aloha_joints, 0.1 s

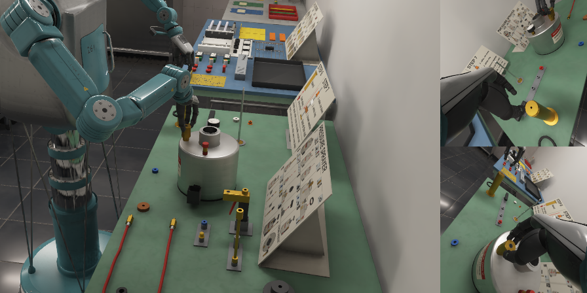R joints 48 26 -63 104 55 -64 -7, 413 -11 217, -1 -1 -100, 35 94 -1, 22, tips 14 28 124, 25 64 126, 7 66 125. L joints 41 103 -73 118 100 -19 -25, 330 425 250, 0 0 -100, -87 50 0, 18, tips 15 -24 124, 15 -70 125, 6 -44 74. Torso joints 394. Base. Camera 607 -1321 868, -5 88 -48, 99 10 6
[0.722, 1.789, -1.278, 2.067, 1.740, -0.331, -0.435, 0.19, 0.015, -0.024, 0.124, 0.015, -0.070, 0.125, 0.006, -0.044, 0.074, 0.832, 0.456, -1.097, 1.807, 0.959, -1.124, -0.115, 0.23, 0.014, 0.028, 0.124, 0.025, 0.064, 0.126, 0.007, 0.066, 0.125, 0.394, 0.000, 0.000, 0.000]

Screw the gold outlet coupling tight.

[0.721, 1.789, -1.277, 2.067, 1.739, -0.333, -0.433, 0.19, 0.016, -0.024, 0.124, 0.015, -0.070, 0.125, 0.006, -0.044, 0.074, 0.708, 0.396, -1.065, 1.946, 0.478, -1.304, 0.491, 0.08, 0.017, 0.043, 0.120, 0.023, 0.055, 0.123, 0.006, 0.059, 0.122, 0.394, 0.000, 0.000, 0.000]
